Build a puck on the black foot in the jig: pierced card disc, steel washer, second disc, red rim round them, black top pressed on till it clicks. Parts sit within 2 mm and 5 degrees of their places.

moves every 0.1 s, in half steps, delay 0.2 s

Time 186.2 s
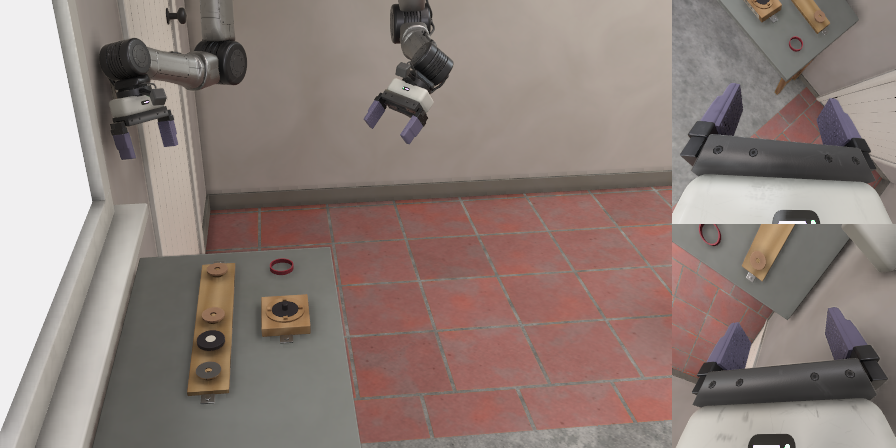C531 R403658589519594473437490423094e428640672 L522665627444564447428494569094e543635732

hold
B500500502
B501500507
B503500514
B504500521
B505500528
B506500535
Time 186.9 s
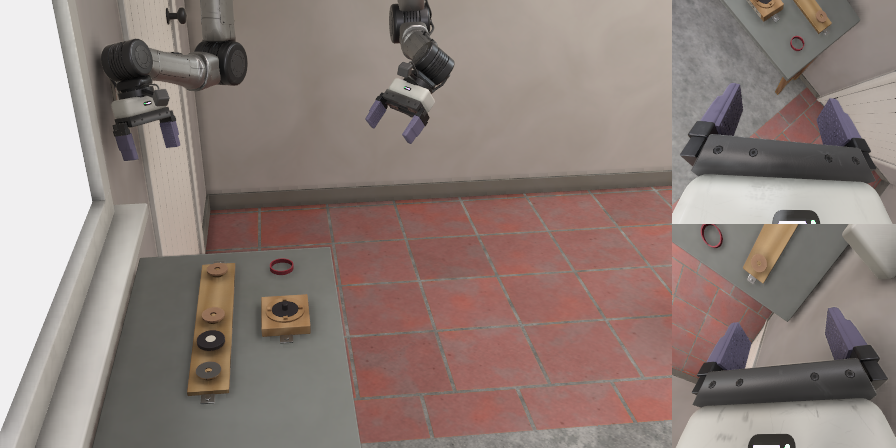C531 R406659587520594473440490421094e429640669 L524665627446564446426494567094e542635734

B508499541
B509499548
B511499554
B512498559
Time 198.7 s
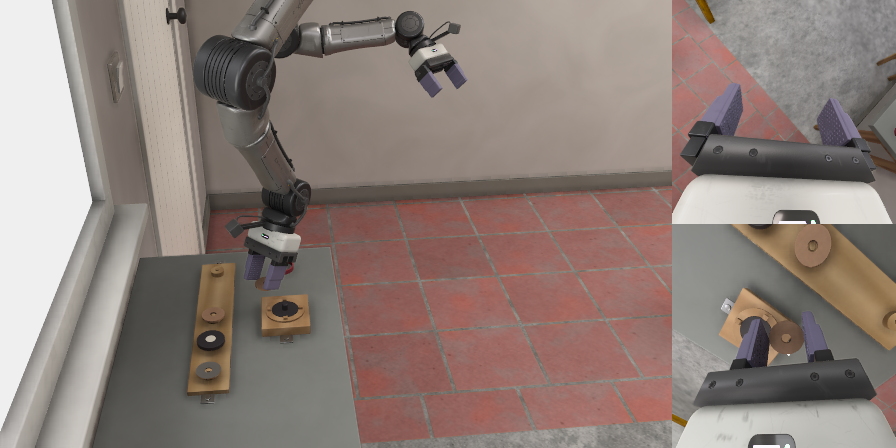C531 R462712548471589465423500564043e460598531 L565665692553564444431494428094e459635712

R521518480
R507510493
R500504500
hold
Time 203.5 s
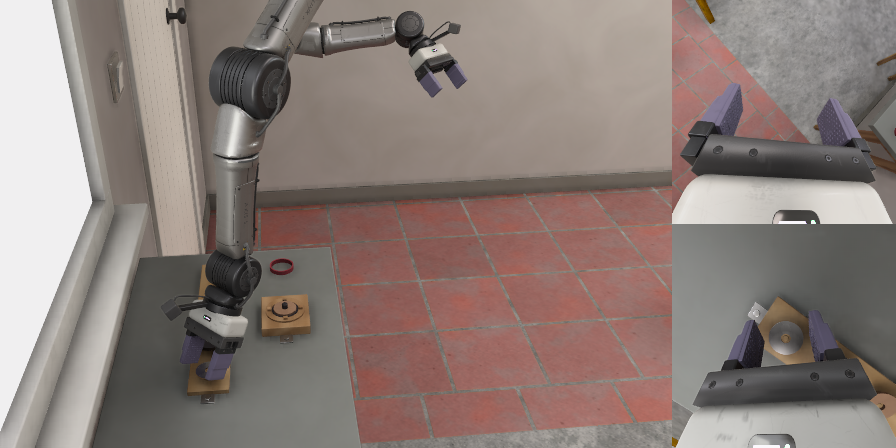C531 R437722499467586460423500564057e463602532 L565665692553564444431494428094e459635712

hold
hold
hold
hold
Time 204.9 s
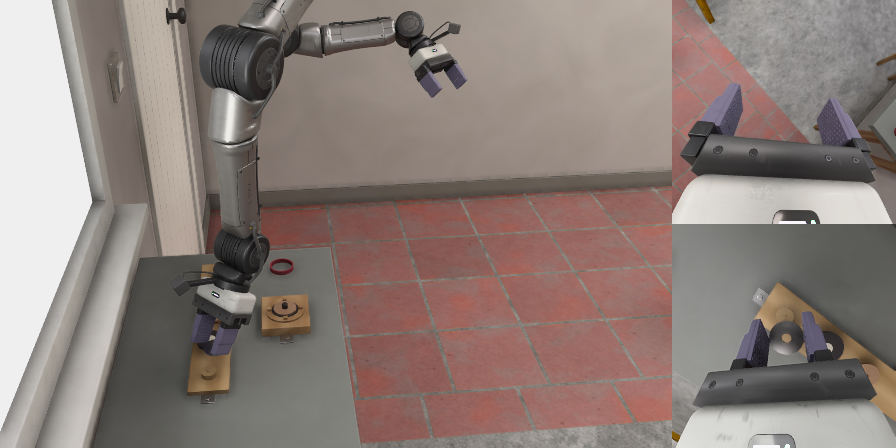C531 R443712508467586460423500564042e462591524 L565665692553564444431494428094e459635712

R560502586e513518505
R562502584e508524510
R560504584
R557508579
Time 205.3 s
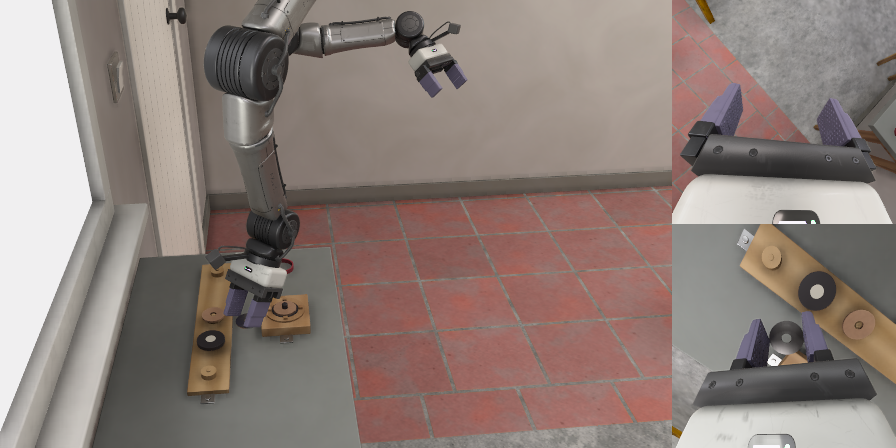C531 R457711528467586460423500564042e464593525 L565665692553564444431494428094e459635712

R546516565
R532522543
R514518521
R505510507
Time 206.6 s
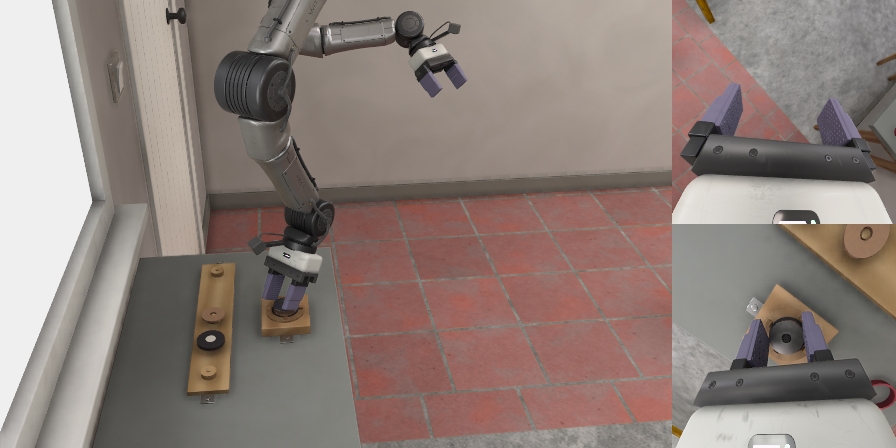C531 R468719542467586460423500564042e465605533 L565665692553564444431494428094e459635712

R500500500
hold
hold
hold
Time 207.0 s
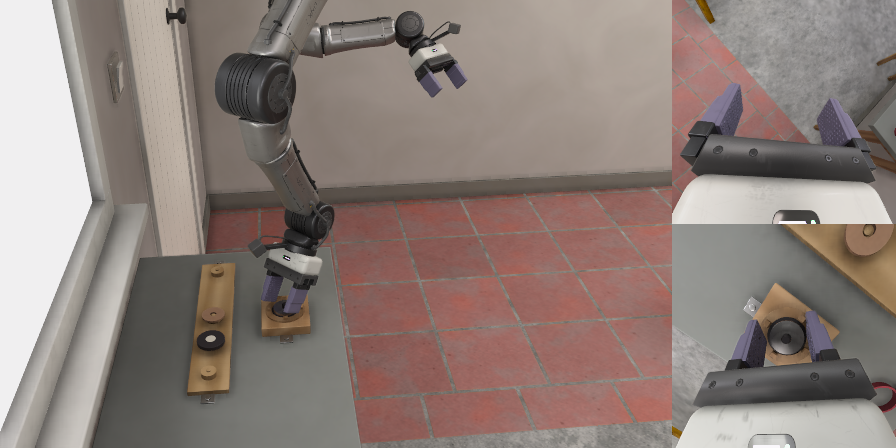C531 R468719542467586460423500564051e465605533 L565665692553564444431494428094e459635712

hold
R498486500
R492472498500500500505
R467466493502500500500
R438470493
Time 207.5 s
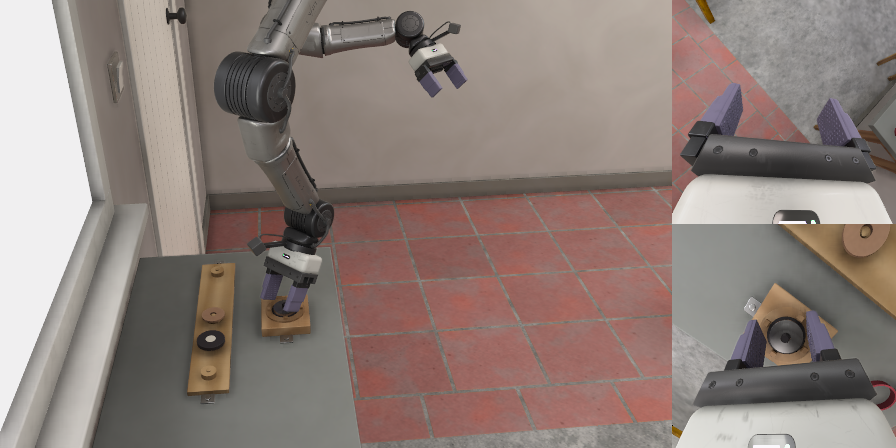C531 R467716542467586460423500564051e464603531 L565665692553564444431494428094e459635712

R410480492502500498500
R396494491503500496500
R388504489503500496500
R394510490502500498500
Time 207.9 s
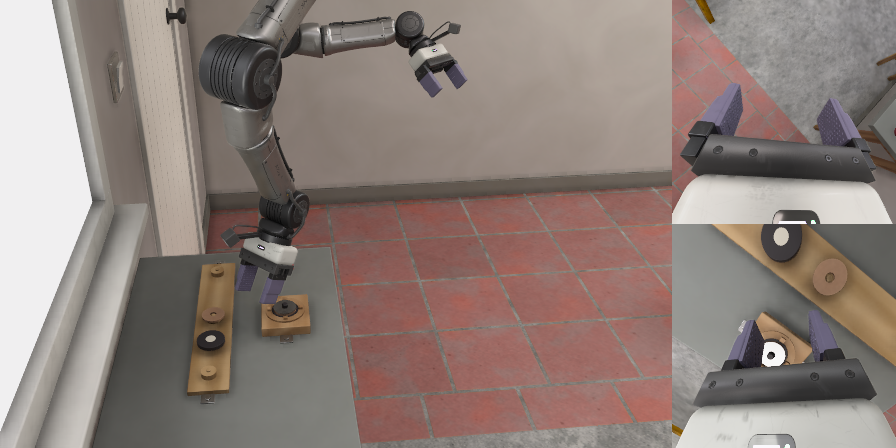C531 R451712540468587462423500564056e457596530 L565665692553564444431494428094e459635712

R422518494502500498500
R453526498502500498500
R480522500
hold
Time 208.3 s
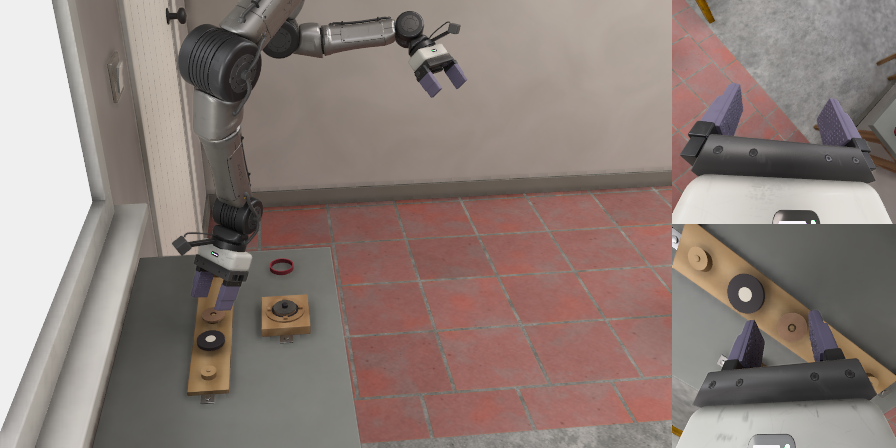C531 R433716539470588463423500564056e451596536 L565665692553564444431494428094e459635712

R500502498
hold
hold
hold
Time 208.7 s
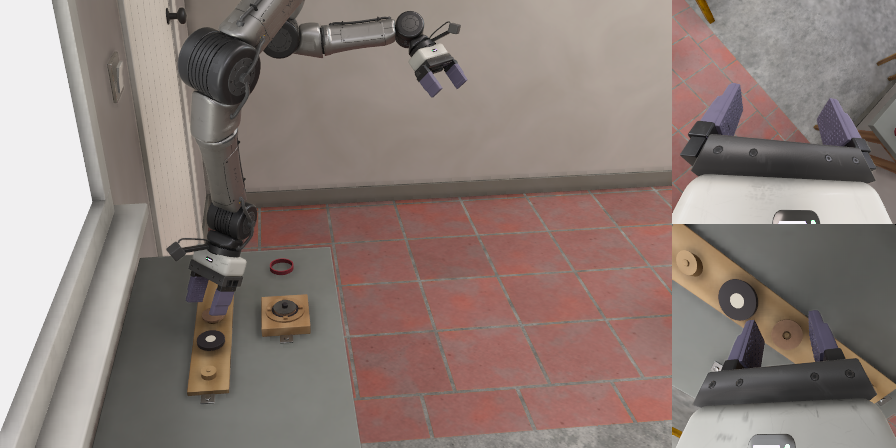C531 R433717539470588464423500564056e451597537 L565665692553564444431494428094e459635712

hold
hold
R502500500
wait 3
R500510500
R502520500
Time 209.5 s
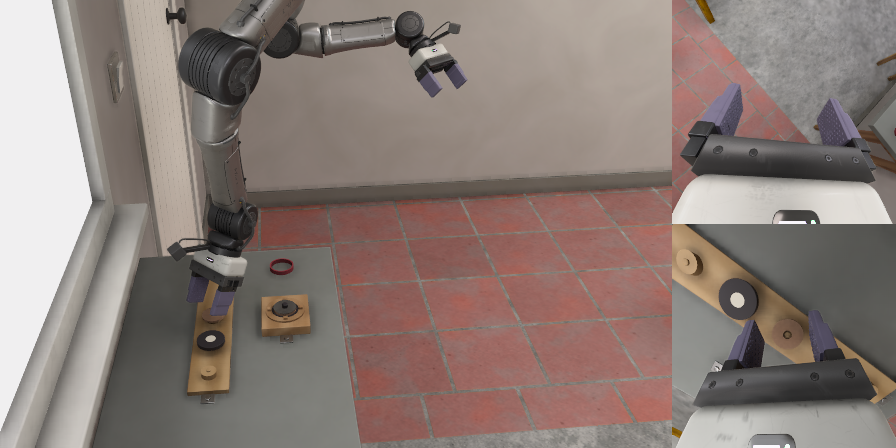C531 R433717539470588464423500564056e451597537 L565665692553564444431494428094e459635712

R502522500
R500518500
hold
R500504500
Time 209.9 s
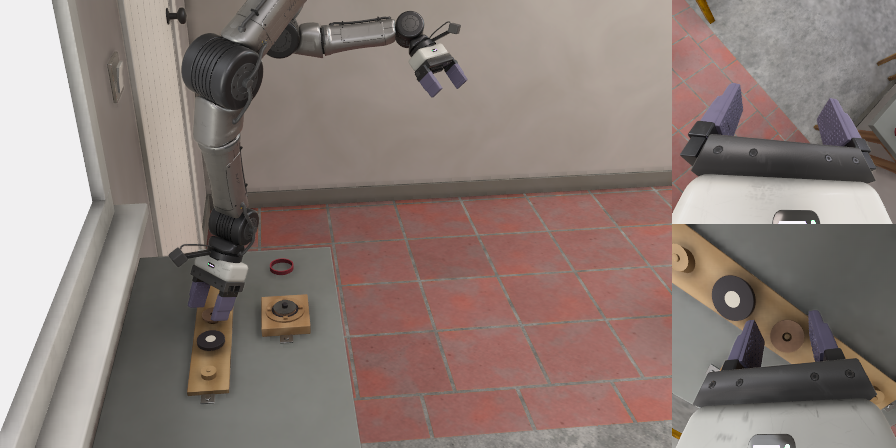C531 R433721539470588463423500564056e451601539 L565665692553564444431494428094e459635712

hold
R500500500500500500485
hold
hold
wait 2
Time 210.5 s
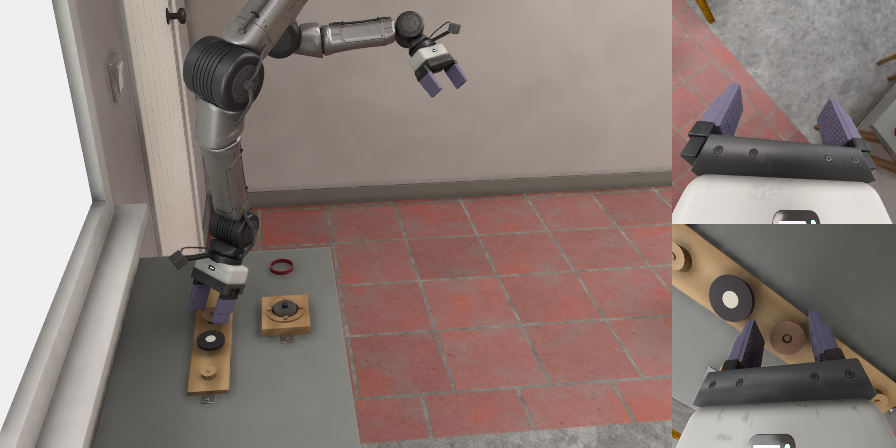C531 R433722539470588463423500564051e451601540 L565665692553564444431494428094e459635712

hold
hold
hold
R500486500
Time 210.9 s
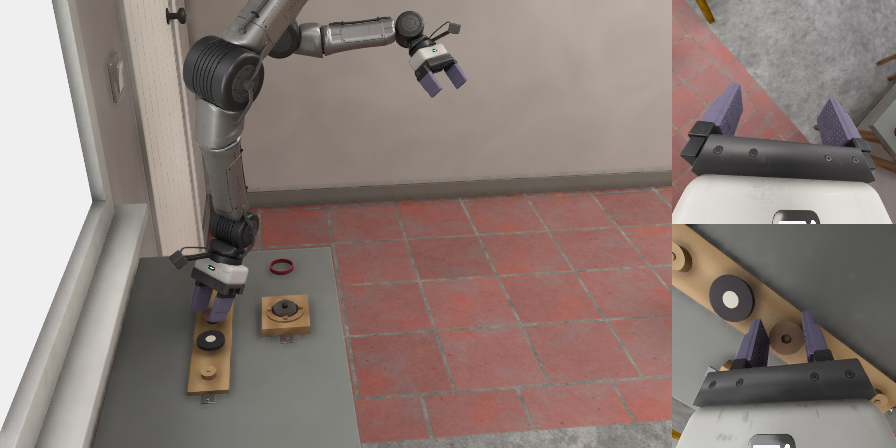C531 R433722539470588463423500564043e451601540 L565665692553564444431494428094e459635712

R506470501
R524456501
R553454503
R580466506
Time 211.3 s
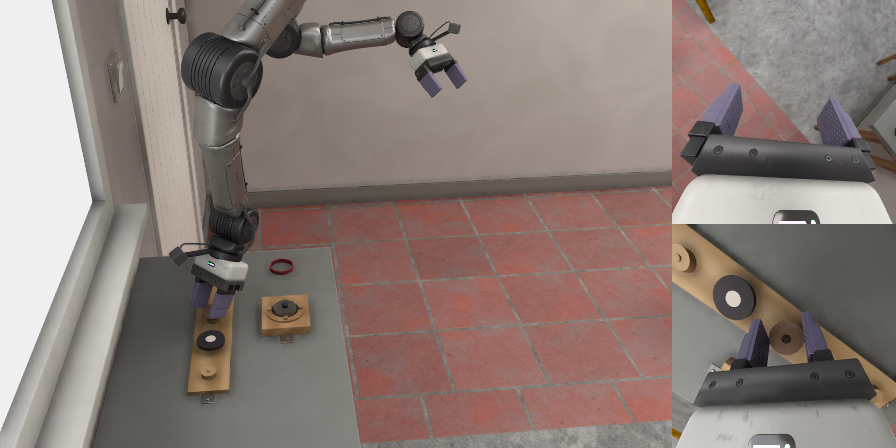C531 R434718539470588463423500564043e451597536 L565665692553564444431494428094e459635712

R600484509
R610498511
R608506510
R584516509
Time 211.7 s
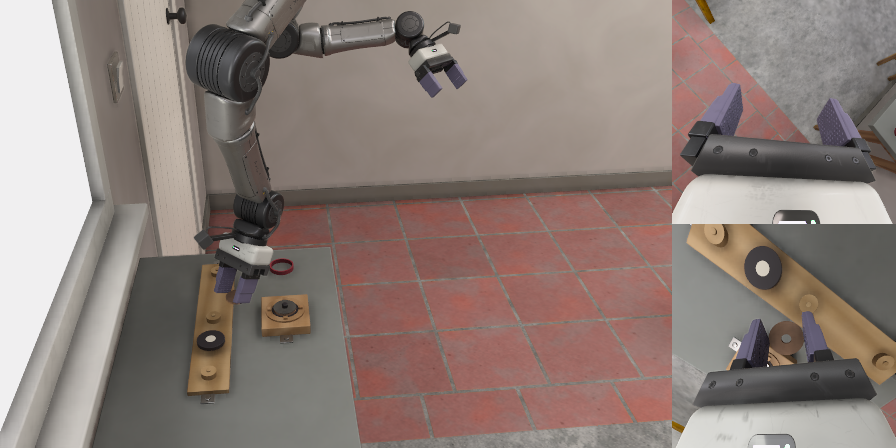C531 R451712540470588463423500564043e459595529 L565665692553564444431494428094e459635712

R558524506
R528520504
R510510502
R500504500
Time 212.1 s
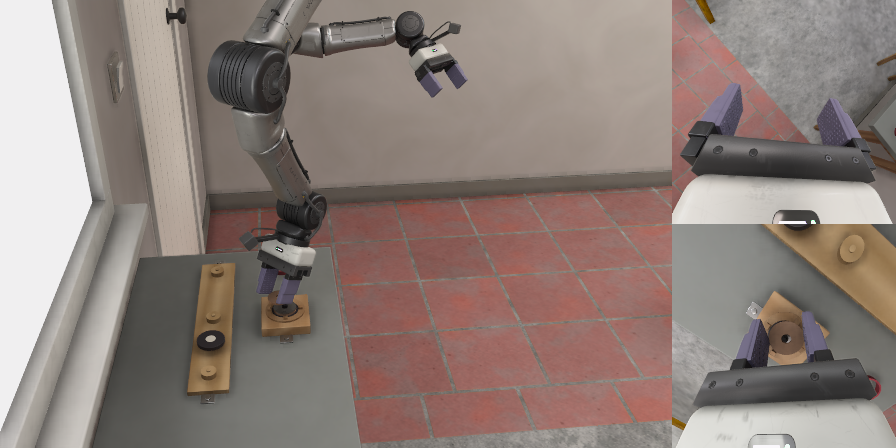C531 R468715542470588463423500564043e464601530 L565665692553564444431494428094e459635712

hold
hold
hold
R500504500
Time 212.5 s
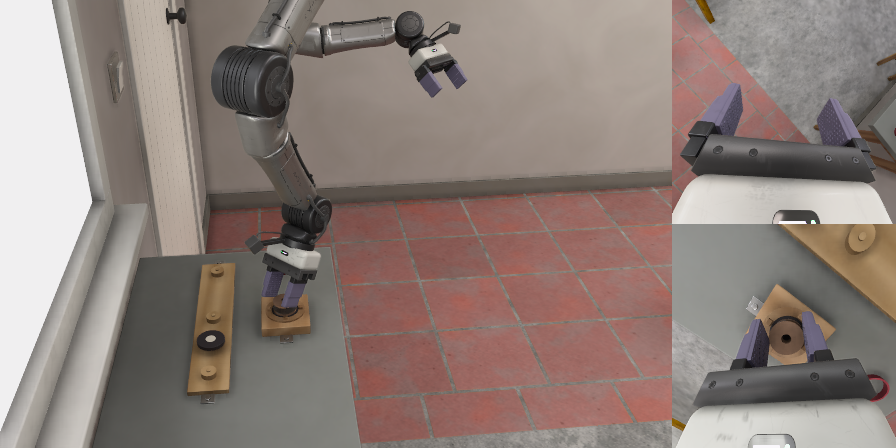C531 R468716542470588463423500564043e464601530 L565665692553564444431494428094e459635712

R500510500
R500514500
R500514500500500500509
hold
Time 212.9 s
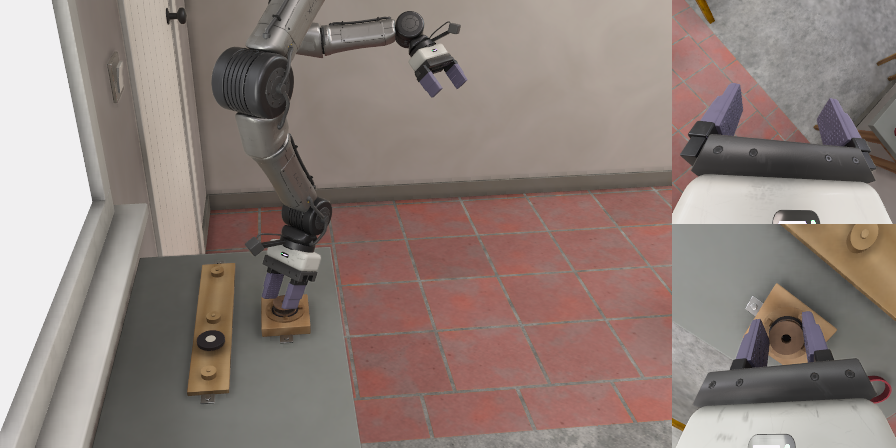C531 R468718542470588463423500564043e464602531 L565665692553564444431494428094e459635712

hold
R498500500
hold
hold
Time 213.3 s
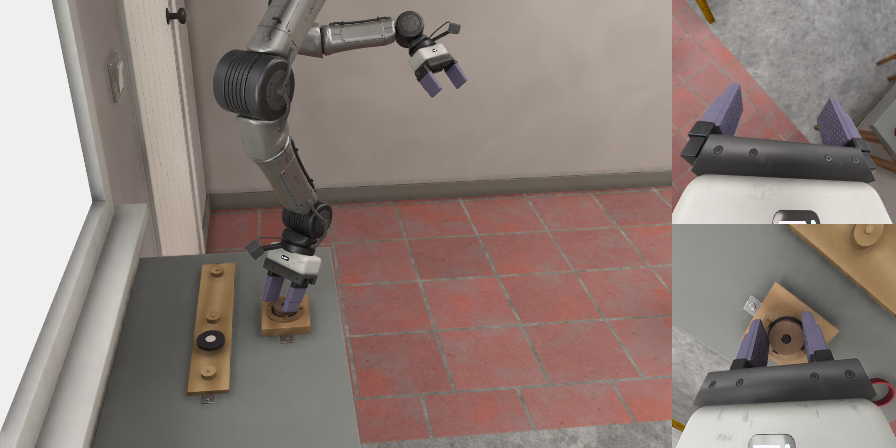C531 R468719542470588463423500564051e464603532 L565665692553564444431494428094e459635712

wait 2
R500486502
R500474508500502500515
R496468530500508498500
R494472560502514498500
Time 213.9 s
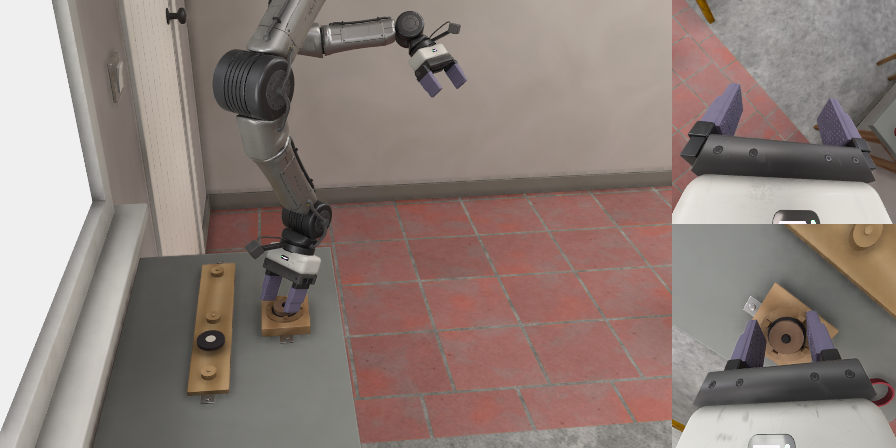C531 R467717543469588463423500564052e464601530 L565665692553564444431494428094e459635712

R487484591502518498500
R487496610502522498500
R486500618502526498500
R486502616500526498500
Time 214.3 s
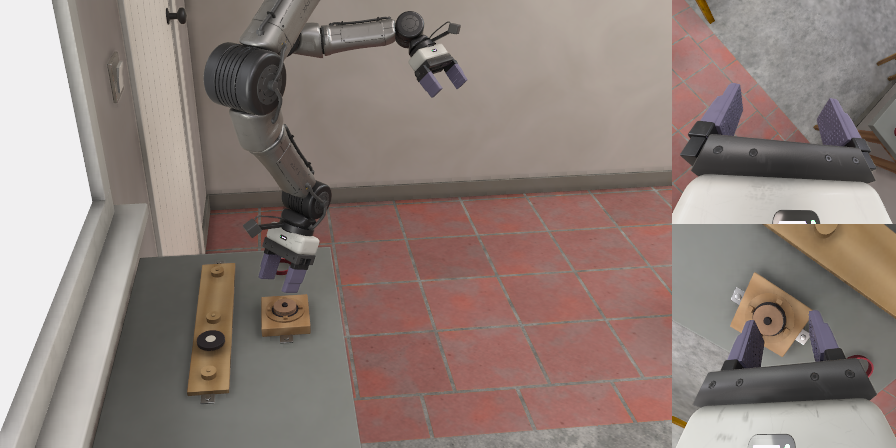C531 R466712556467589468430500572066e458603536 L565665692553564444431494428094e459635712

R487508612500524498500
R487516603502522498500
R491528572502516498500
R496536540500508498500
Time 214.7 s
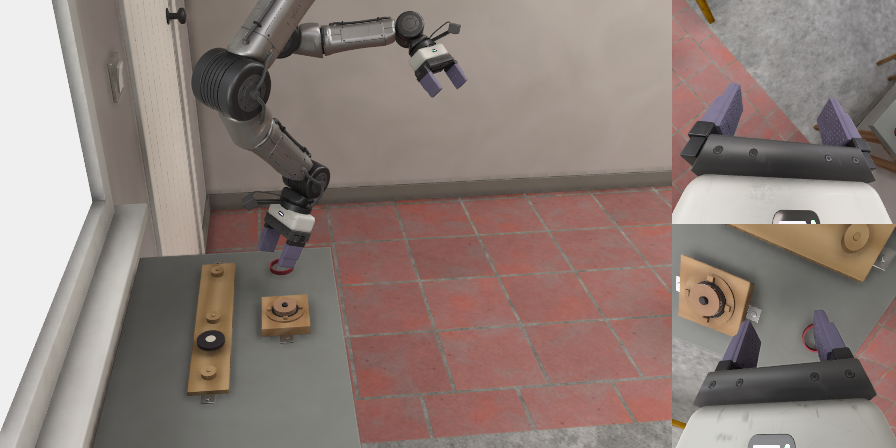C531 R463713580463589475445500583067e452610550 L565665692553564444431494428094e459635712

R499526514
R499512504
hold
hold
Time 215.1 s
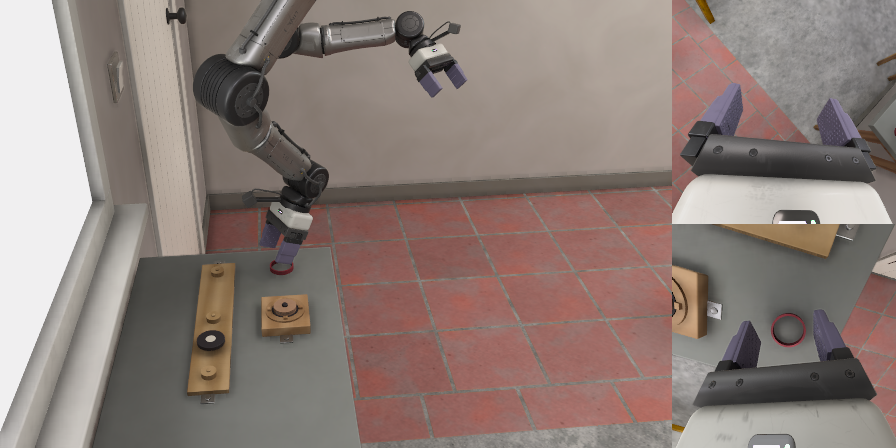C531 R462719588462590477449500586067e452614555 L565665692553564444431494428094e459635712

hold
R500508500
R498516500
R500526500
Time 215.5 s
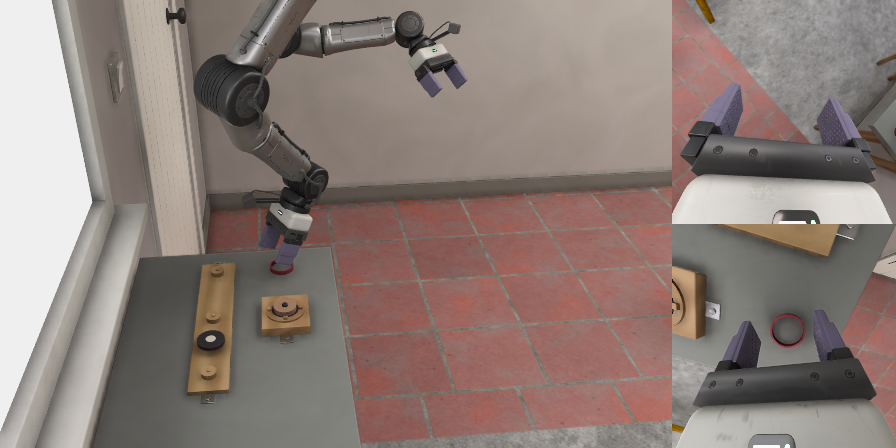C531 R462720588462590477449500586067e452614556 L565665692553564444431494428094e459635712

R498530498
R500526498500502500500
R498518500
hold
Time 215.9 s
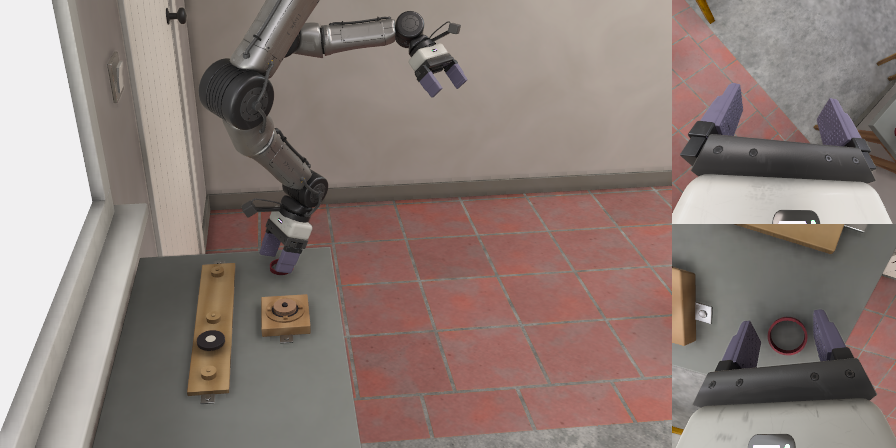C531 R461725588462590478449500586067e454617558 L565665692553564444431494428094e459635712

hold
R500500500
R500500500500500500483
hold
hold
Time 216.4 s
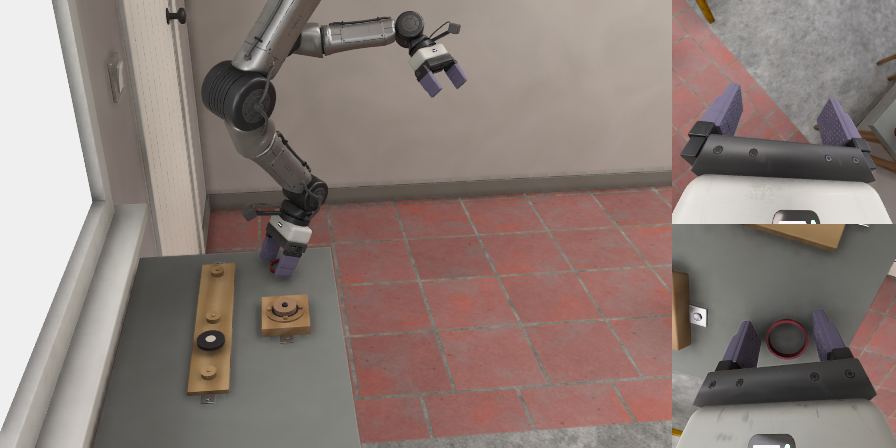C531 R461727588462590478450500586067e454618559 L565665692553564444431494428094e459635712

hold
hold
hold
hold
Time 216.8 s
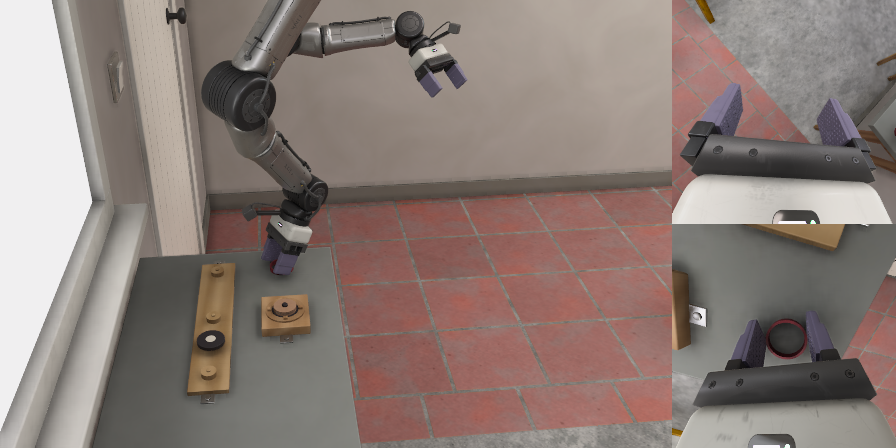C531 R462726588462590478450500587050e454618559 L565665692553564444431494428094e459635712

hold
R500488500
R500472498
R500452492500498500500
R502438480500496500500e491462453
R505444456500490500500
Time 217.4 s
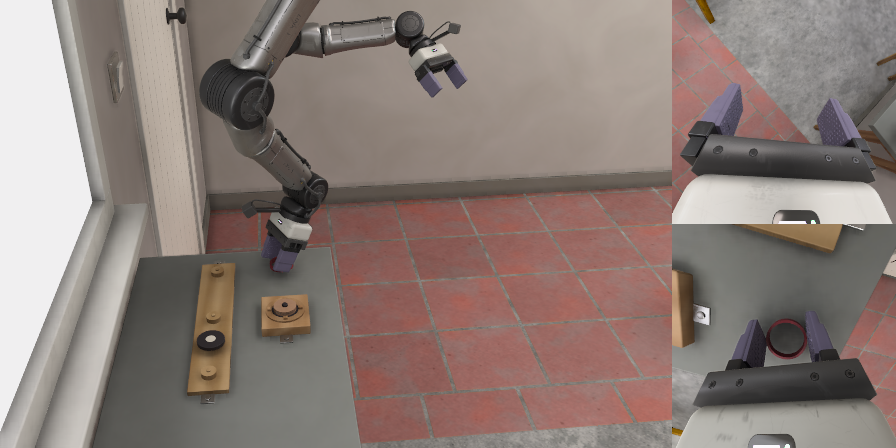C531 R462723588462590478450500586050e452615556 L565665692553564444431494428094e459635712

R508460430500484500500
R510480410500480500500
R512492400500478500500
R516498395500478500500
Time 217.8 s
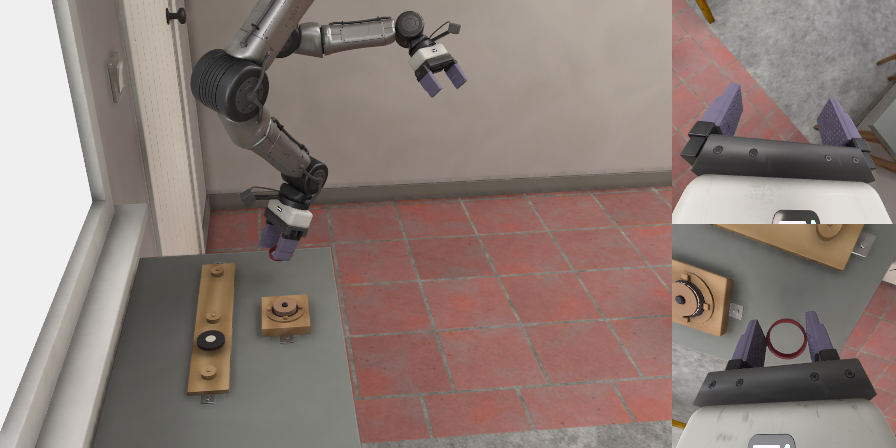C531 R463712577464590475443500582050e454606543 L565665692553564444431494428094e459635712

R513500397500478500500
R512502400500478500500
R511506408500480500500
R511514429500484500500
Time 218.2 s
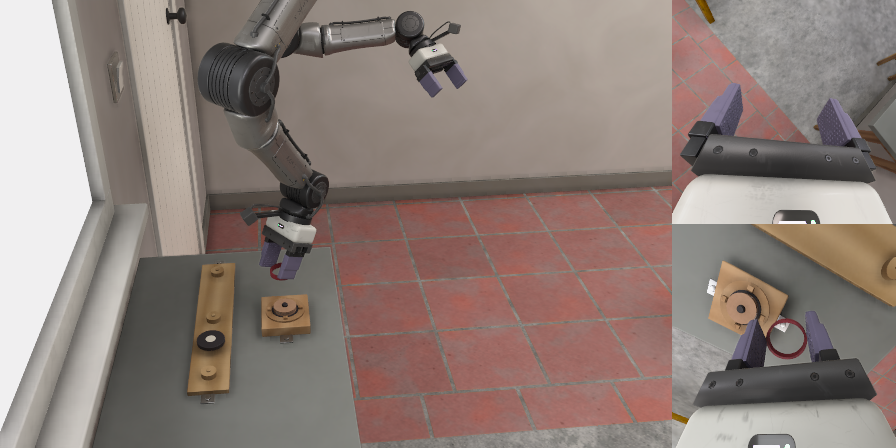C531 R466712556469590470430500572050e461600531 L565665692553564444431494428094e459635712

R508518451500490500500
R503516478
R502508492500498500500
R500504500
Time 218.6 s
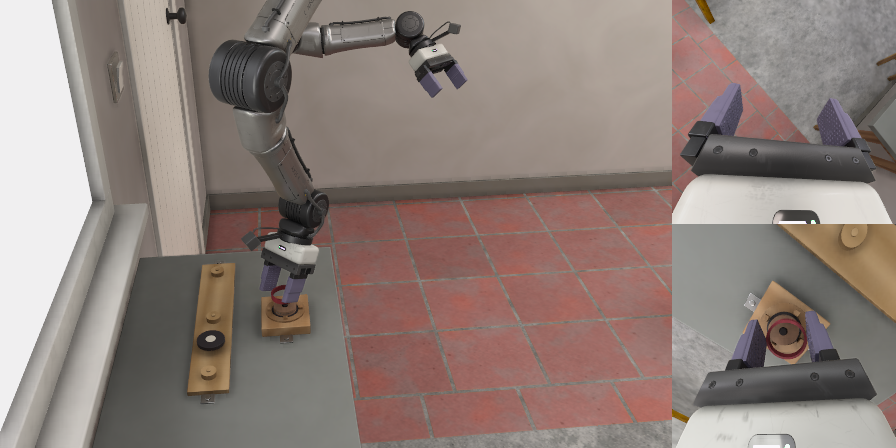C531 R467715542472590467423500564050e464599528 L565665692553564444431494428094e459635712

hold
hold
hold
hold
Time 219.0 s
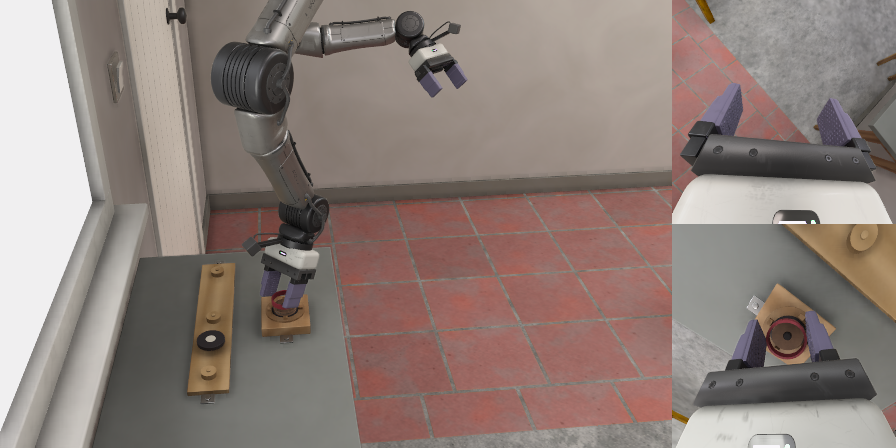C531 R467716542472590467423500564050e464599529 L565665692553564444431494428094e459635712

R500504500
R500510500
R500514500
R500516502
R500516502
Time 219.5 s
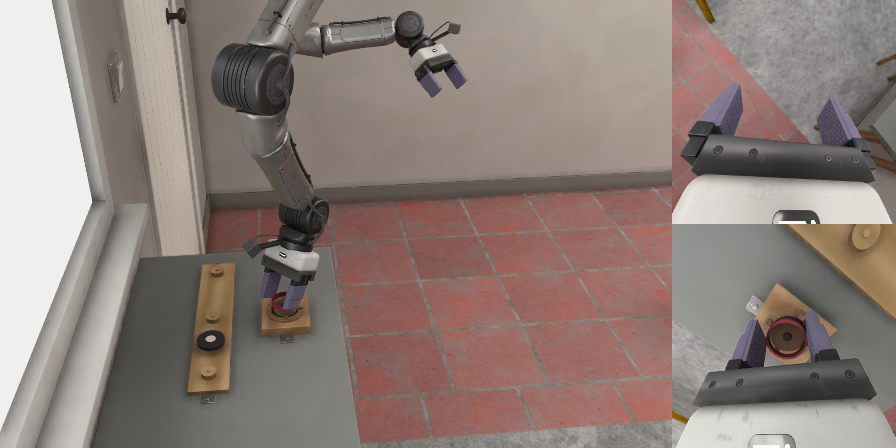C531 R467718542472590466423500564050e465601530 L565665692553564444431494428094e459635712

R500514500500500500509
R500508498
hold
hold
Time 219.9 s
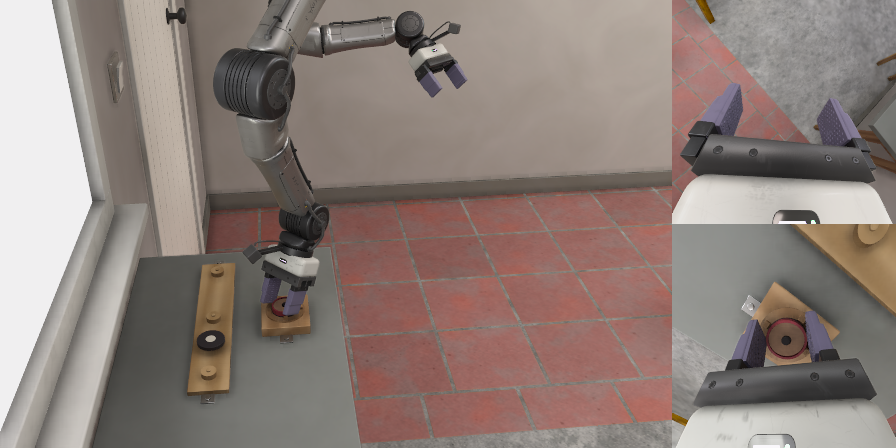C531 R467720542472590467423500564053e465603531 L565665692553564444431494428094e459635712

hold
hold
R498488500
R496476497500500500507
R480466486
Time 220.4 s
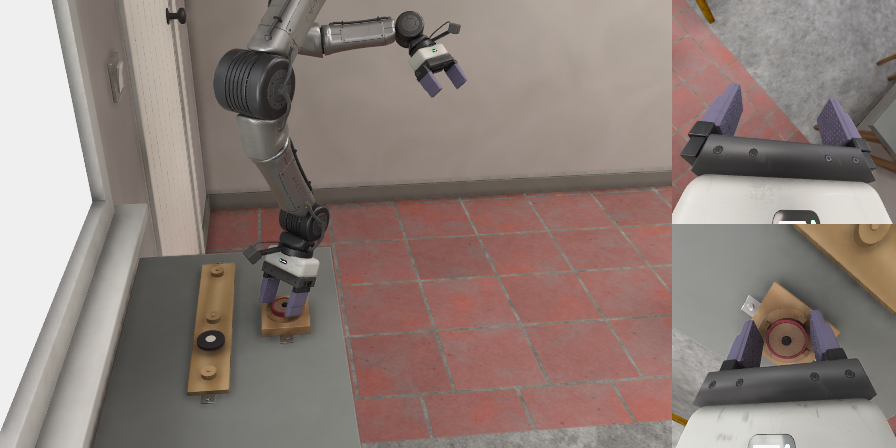C531 R467719542472590467423500564059e465602531 L565665692553564444431494428094e459635712

R463464472498500502500
R439474459497500504500
R425488448497500504500
R418496444495500503500
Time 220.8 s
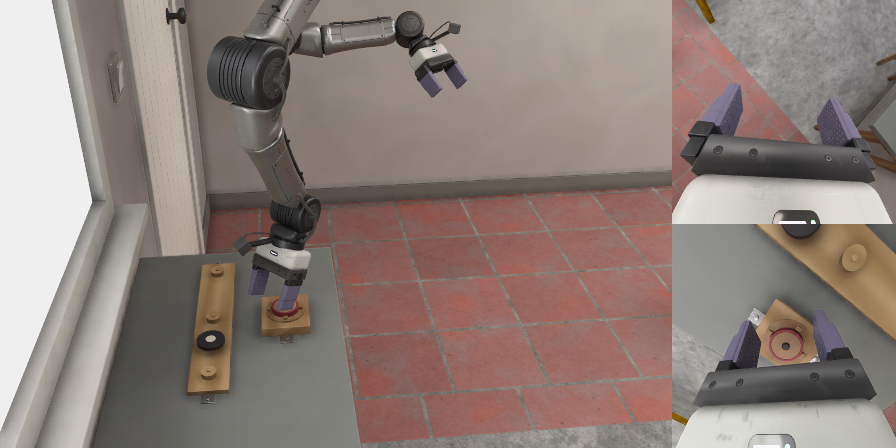C531 R458713535471589465423499564066e463595527 L565665692553564444431494428094e459635712

R416498442
R420504445498500502500
R425508448497500504500
R445518462
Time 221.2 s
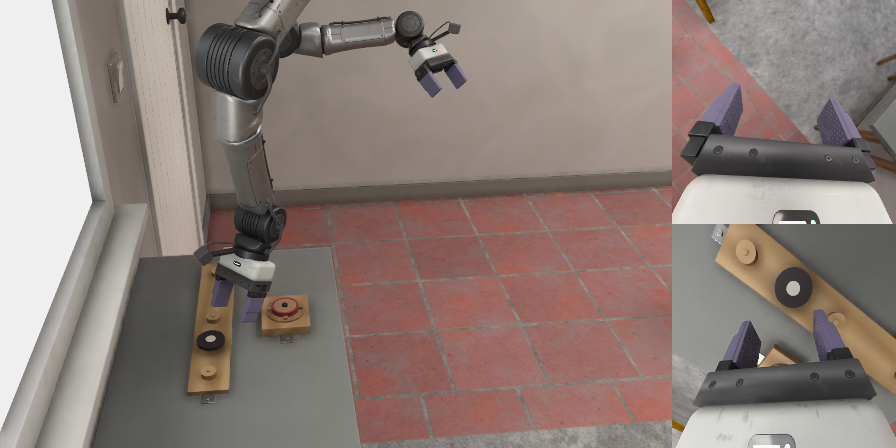C531 R443713525470588464423500564066e458592527 L565665692553564444431494428094e459635712

R466524479498500502500
R486520491
hold
hold
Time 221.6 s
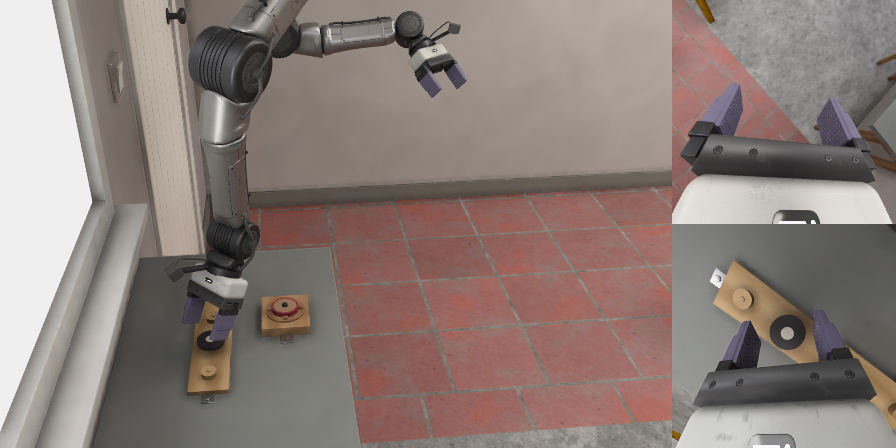C531 R435717519469587462423500564066e456595531 L565665692553564444431494428094e459635712

R500500500
hold
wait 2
R502510500
R502520500
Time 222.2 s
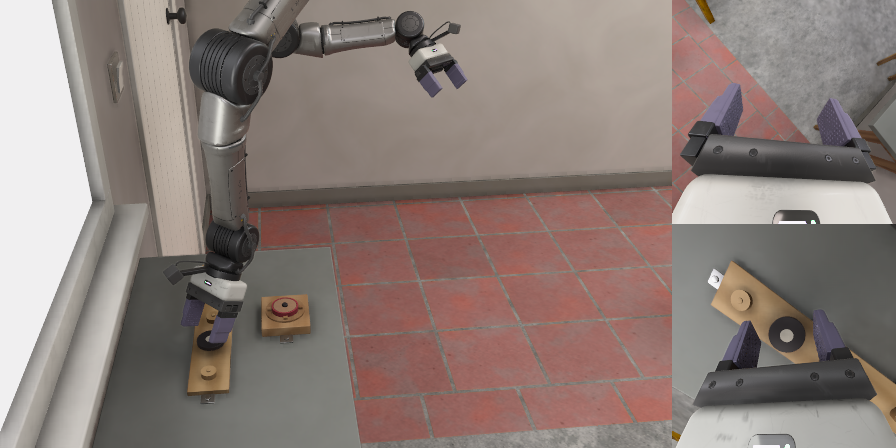C531 R435717519468587462423500564066e456596531 L565665692553564444431494428094e459635712

R502522502
R500518502
R500512500
hold
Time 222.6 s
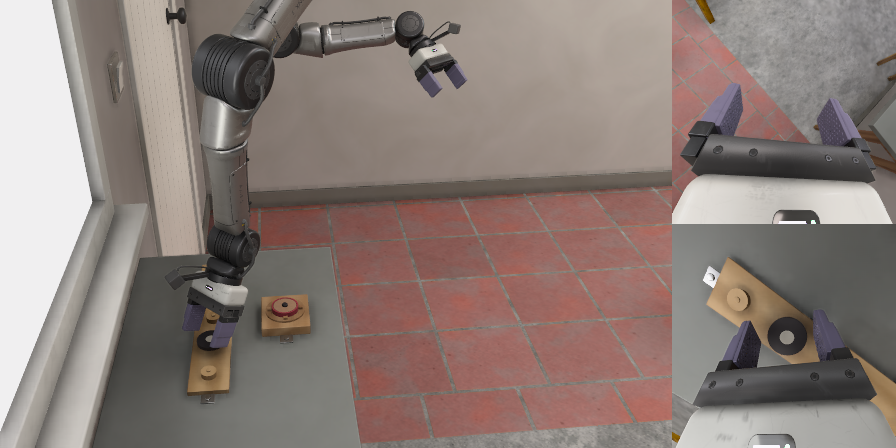C531 R435720519468587462423500564066e457599534 L565665692553564444431494428094e459635712

hold
R498498500500500500485
hold
hold
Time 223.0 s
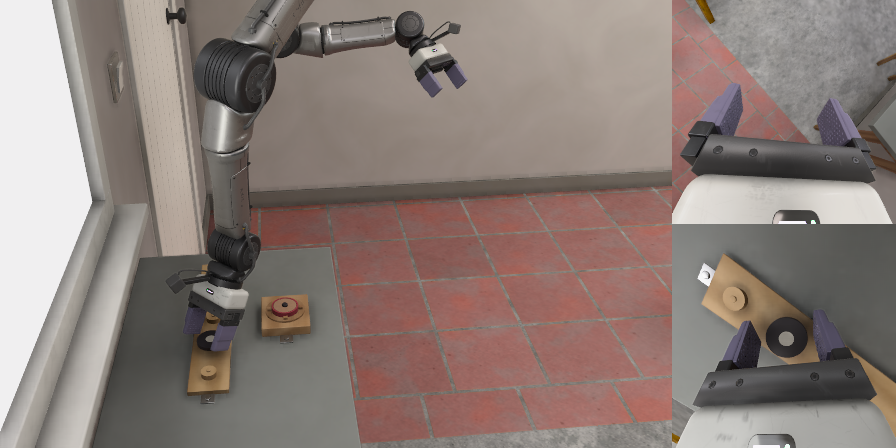C531 R435722519468587462423500564066e457600534 L565665692553564444431494428094e459635712

hold
hold
hold
hold
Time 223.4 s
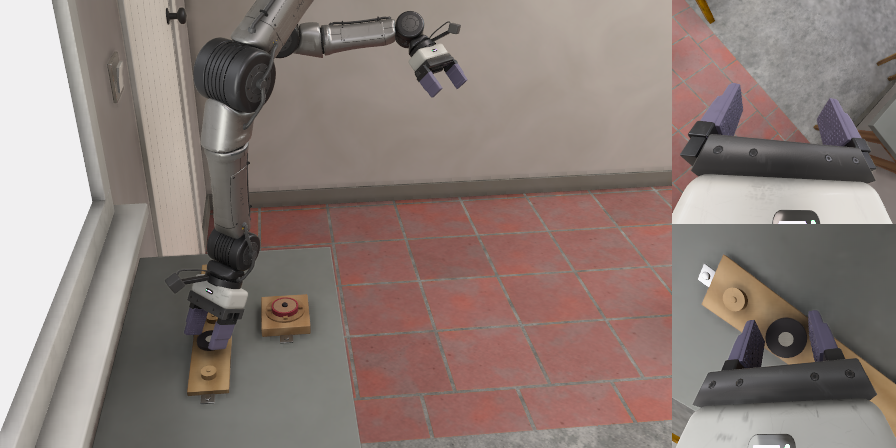C531 R435721519469587462423500564051e457600534 L565665692553564444431494428094e459635712

hold
R500488500
R504476503
R516460510
R532456521
R556464536
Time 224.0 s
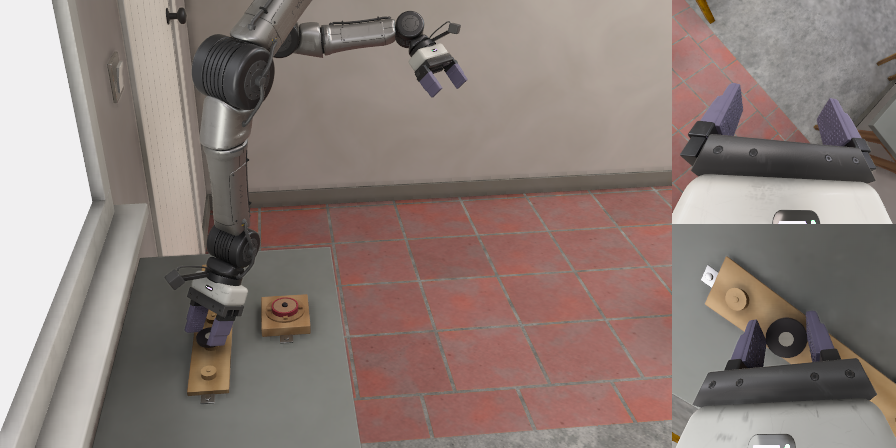C531 R435718520468587462423500564051e456595531 L565665692553564444431494428094e459635712

R571482550
R580494557
R582500558
R580504557
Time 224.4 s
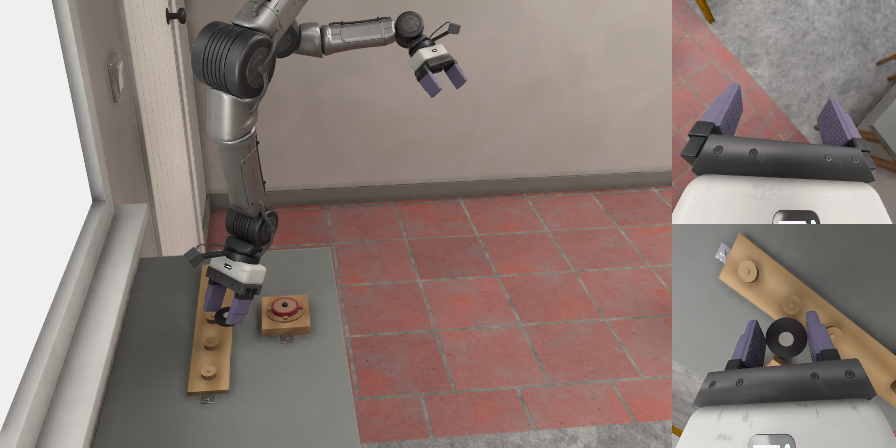C531 R447712528469587462423500564051e460592527 L565665692553564444431494428094e459635712

R576508555
R560514543
R543520529
R521516515
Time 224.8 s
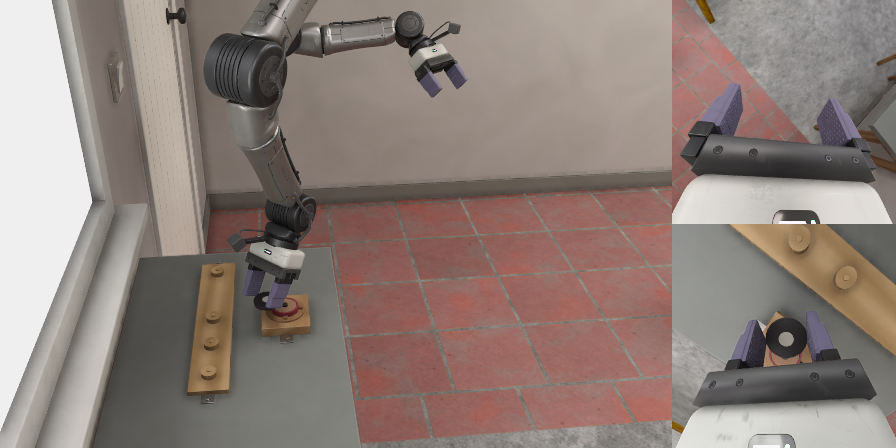C531 R464713539468587462423500564051e463598528 L565665692553564444431494428094e459635712

R507510506
hold
hold
hold
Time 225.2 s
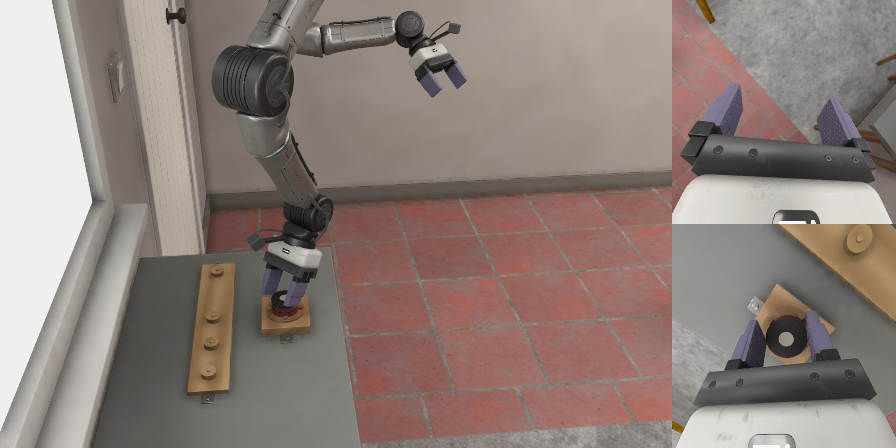C531 R468715542468587462423500564051e464601530 L565665692553564444431494428094e459635712

R502504500
R500508500
R500510500
R500510500500500500509
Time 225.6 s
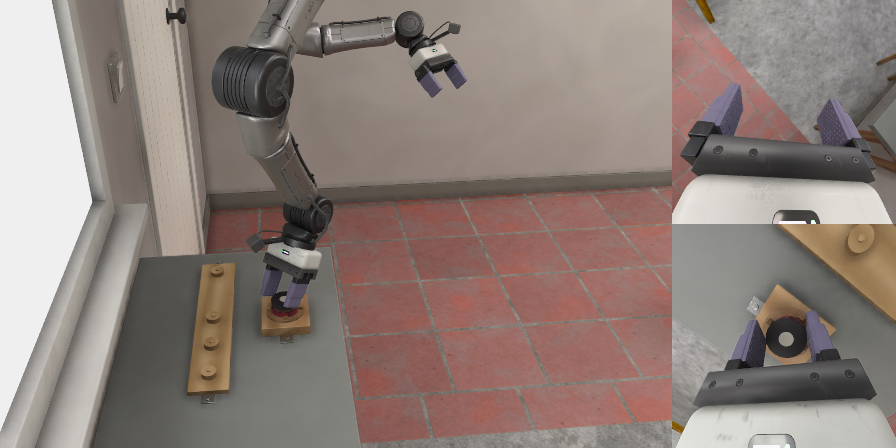C531 R468716542469587462423500564051e464602531 L565665692553564444431494428094e459635712

hold
hold
hold
hold
